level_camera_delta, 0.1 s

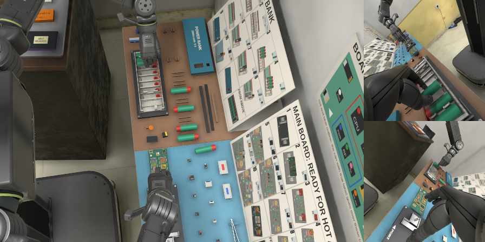R -58 1205 312, 0 100 0, -7 0 100, 81, tips 13 -10 103, 18 89 104, 3 90 105, -11 90 102, -24 88 86. L -98 1237 752, 0 100 0, -13 0 99, 6, tips 13 -26 104, 13 -51 105, 6 -37 53, -8 -35 48, -18 -34 43. Base. Camera 2140, 1 92 40, 100 -1 0

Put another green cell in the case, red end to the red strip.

R500500500i500500500 L499506501500500500494t502485495i502514496m500500500r500500501l500500500 B500500500
